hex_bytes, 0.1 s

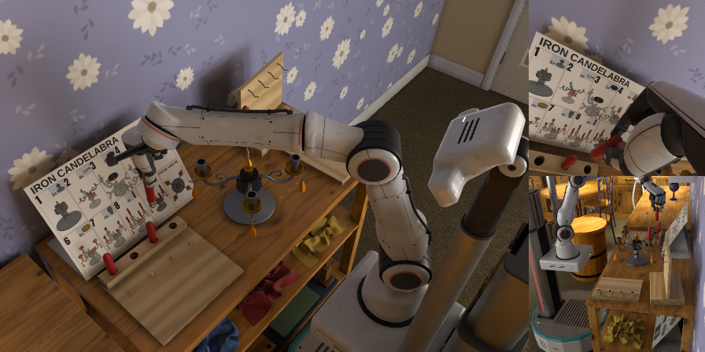R -282 879 839, -1 100 0, -54 -1 84, 5, tips 22 48 176, 22 86 178, 10 64 89, -15 60 80, -31 59 72. Base. Camera 1154, 1 72 69, 100 -1 0

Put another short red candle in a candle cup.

6C787679F80C7E9901FFF800800800800800800800800800800800800800800800800800800
